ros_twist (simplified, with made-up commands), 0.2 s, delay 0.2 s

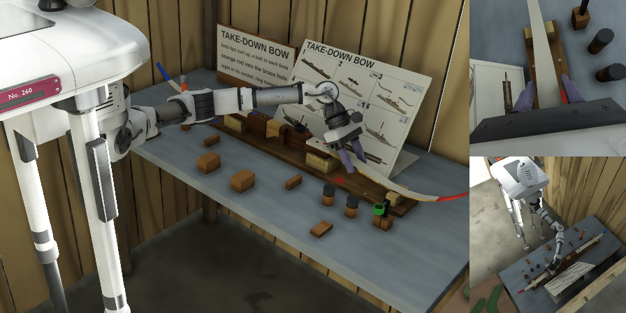R 859 -301 868, 0 -58 -82, -100 0 0, 52. Base. Camera -316 -922 1682, 62 58 -53, 69 -73 1

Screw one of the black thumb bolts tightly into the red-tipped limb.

twist: {linear: {x: -0.037, y: 0.034, z: 0.197}, angular: {x: 0.23, y: 0.05, z: 0.63}}
gripper: {position: 0.052}
cmd_vel: {linear: {x: 0.000, y: 0.000}, angular: {z: 0.00}}
